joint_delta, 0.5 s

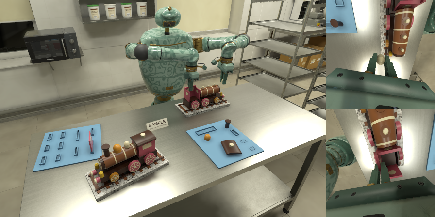R joints 116 2 -99 94 -105 97 -39, 424 62 139, 0 0 -100, 99 17 0, 5. L joints 119 49 -97 104 141 -116 -2, 497 244 196, 0 1 -100, -100 8 0, 21. Torso joints 255. Base. Camera 1542 -393 719, -83 21 -52, 25 97 -1

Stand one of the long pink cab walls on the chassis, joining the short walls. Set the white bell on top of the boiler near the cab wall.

R490499494501494491505495 L500500500500500500500496 B500500500
